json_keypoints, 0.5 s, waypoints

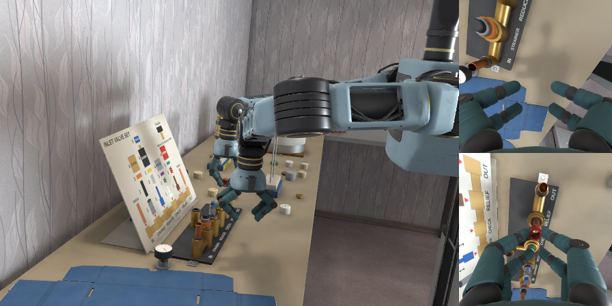R 551 -150 928, 2 0 -100, -98 -18 -1, 15, tips 19 -15 131, 19 16 131, -19 13 130, -19 -10 129. L 441 96 921, 0 0 -100, -93 -37 0, 38, tips 19 27 112, 19 -27 112, -19 -27 111, -19 27 111. Base. Camera 281 1087 1348, 20 -95 -25, -97 -22 7
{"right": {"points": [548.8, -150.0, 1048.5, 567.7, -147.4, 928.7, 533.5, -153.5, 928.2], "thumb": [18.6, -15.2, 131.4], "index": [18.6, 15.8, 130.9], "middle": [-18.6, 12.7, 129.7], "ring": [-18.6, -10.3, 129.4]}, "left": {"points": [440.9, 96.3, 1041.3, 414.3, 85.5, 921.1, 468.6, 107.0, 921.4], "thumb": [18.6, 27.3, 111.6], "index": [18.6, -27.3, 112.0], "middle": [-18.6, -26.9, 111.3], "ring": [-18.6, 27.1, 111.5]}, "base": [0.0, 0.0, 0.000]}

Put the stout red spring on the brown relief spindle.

{"right": {"points": [546.1, -149.4, 1042.9, 558.9, -148.7, 923.2, 539.2, -152.2, 922.7], "thumb": [18.6, -9.2, 129.3], "index": [18.6, 6.6, 128.1], "middle": [-18.6, 9.1, 127.9], "ring": [-18.6, -7.1, 128.5]}, "left": {"points": [440.9, 96.4, 1041.3, 414.2, 85.5, 921.2, 468.7, 107.1, 921.4], "thumb": [18.6, 26.9, 111.6], "index": [18.6, -27.2, 111.9], "middle": [-18.6, -26.7, 111.3], "ring": [-18.6, 26.8, 111.6]}, "base": [0.2, -0.3, 0.000]}
